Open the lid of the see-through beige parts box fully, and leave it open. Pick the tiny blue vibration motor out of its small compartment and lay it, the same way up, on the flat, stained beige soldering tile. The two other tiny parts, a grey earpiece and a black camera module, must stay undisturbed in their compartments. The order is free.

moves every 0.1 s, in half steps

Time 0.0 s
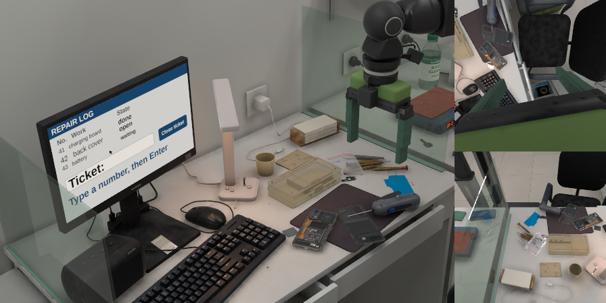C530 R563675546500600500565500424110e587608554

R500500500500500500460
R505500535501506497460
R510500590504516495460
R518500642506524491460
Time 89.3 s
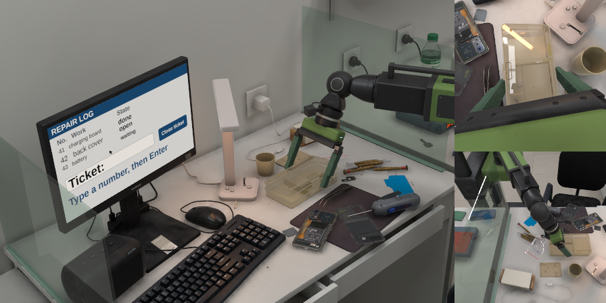C530 R538750643463589472425489565107e585691651

R504496495488502496500
R506494494487502495500
R509492492486502493500
R509492492486502493500
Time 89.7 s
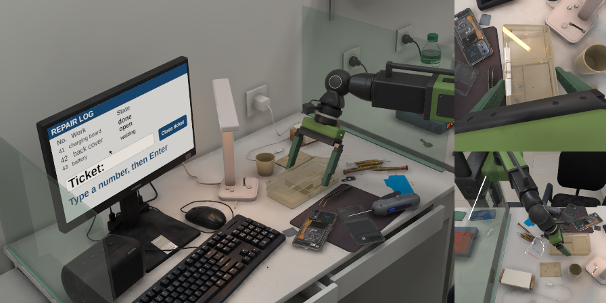C530 R539749643465587466425496567107e584691654

R508492490486502493500
R506494491487504495500
R506494494489502495500
R502496496492502496500
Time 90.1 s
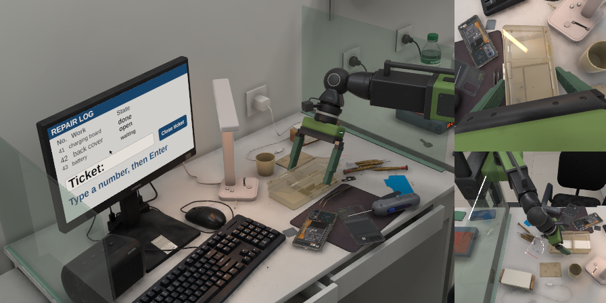C530 R540749641468586460426503568107e584691656

R502498499
hold
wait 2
R500498500
R500492500e501490497
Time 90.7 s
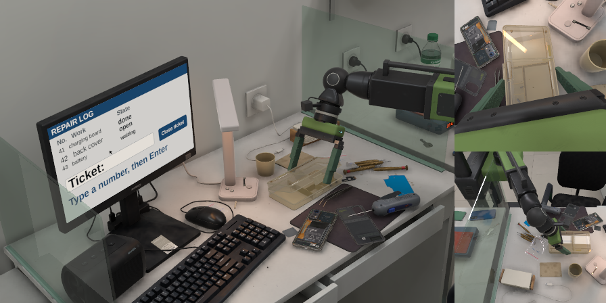C530 R540748641468586459427505568107e583691657

R500482500e501482497
R500476500e501476497
R500478500e501478497
hold
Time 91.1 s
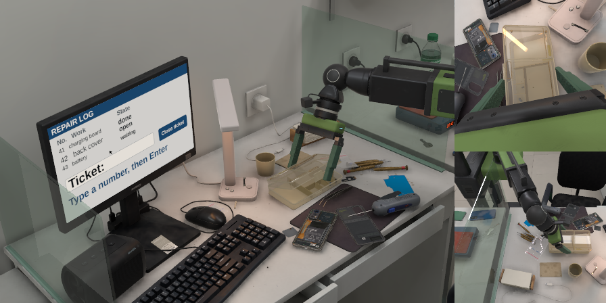C530 R540746641468586460427505568107e583688657

hold
hold
hold
R500508500504500495500
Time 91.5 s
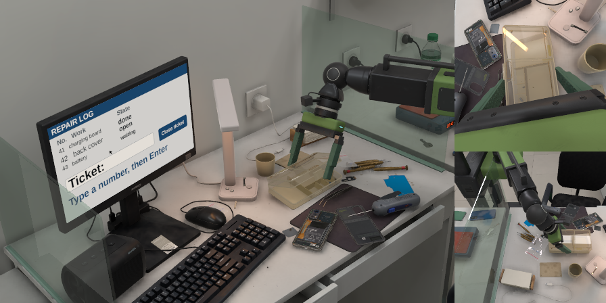C530 R540745641468586460427505568107e583687657

R500514500508500490500
R500518500509498484500
R498516501506498484500
R499508503498500482500
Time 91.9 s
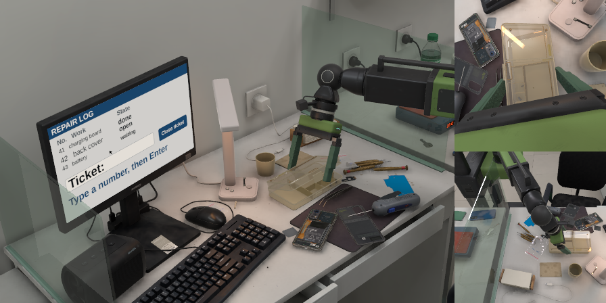C530 R540747641475589463427508567107e580687656

R499500503490500482500
R498492504484502480500
R496488505479502476500
R494486506478502471500
